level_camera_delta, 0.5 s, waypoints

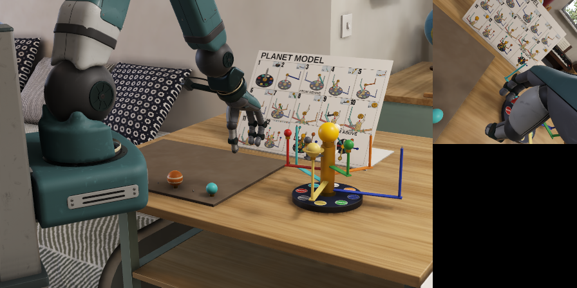R 53 411 1383, 0 100 0, 64 0 76, 54, tips 15 12 124, 24 81 125, 6 81 125. Base. Camera 1372, -1 29 96, 100 3 0

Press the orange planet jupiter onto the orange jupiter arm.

R334559585501453500499t500500500i500499500m500500500 B500500500
